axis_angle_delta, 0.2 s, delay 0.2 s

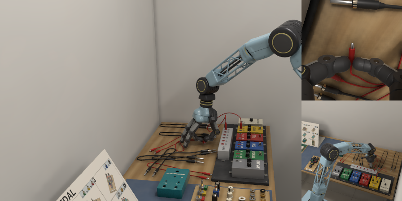R 752 -168 21, 8 5 -100, 82 56 10, 2, tips 0 -14 159, 30 94 177, 0 11 160, -30 95 176. Base. Camera 241 1500 722, 41 -87 -27, -91 -41 -5

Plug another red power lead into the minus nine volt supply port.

position: -0.1 -0.1 -1.2; rotation: -0.80 -0.60 -0.02 0.1; gripper: 0.2; thumb: 0.0 -0.1 0.0; index: 0.0 0.0 0.0; middle: 0.0 0.1 0.0; ring: 0.0 0.0 0.0
